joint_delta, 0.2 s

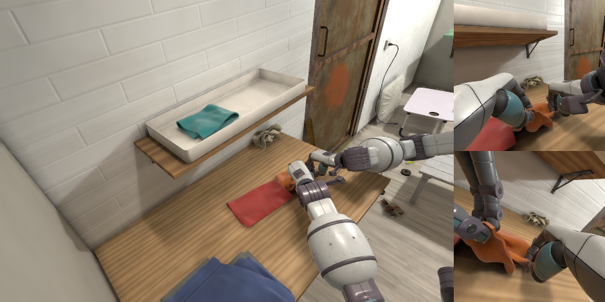R joints 63 38 -41 120 -1 -106 80, 720 -248 29, 23 -11 -97, 71 -66 24, 0, tips 23 52 150, 30 73 154, 6 72 154. L joints 88 32 -63 100 72 -38 20, 749 -129 107, -8 -57 -82, -72 60 -35, 0, tips 21 -52 152, 25 -72 155, 5 -63 152. Torso joints 373. Base. Camera 689 638 844, 36 -71 -61, -92 -37 -11

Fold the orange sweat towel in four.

R496516515520514517492500t502523490i499480492m501489496 L503498501508461491536500t505471486i504525490m502506497 B500500500
